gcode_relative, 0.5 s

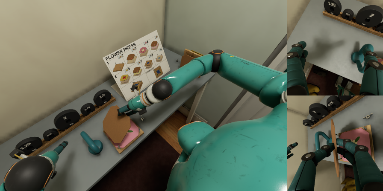R 434 121 971, 43 62 -66, 8 -75 -65, 0, tips 0 -8 145, 12 7 146, -12 7 146. L 391 429 1002, 51 27 -82, 46 -89 -1, 126, tips 0 75 145, 12 -74 147, -12 -74 147. Base. Camera 99 184 1483, 55 -30 -78, -56 -83 -7

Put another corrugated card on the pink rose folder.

T1 G91 G1 X0.4 Y1.4 Z-42.0 A-4.1 B2.3 C-3.1 S0.0
T1 M100 (thumb) 0.0 -14.2 8.5
T1 M100 (index) 0.0 11.2 6.4
T1 M100 (middle) 0.0 11.5 6.5
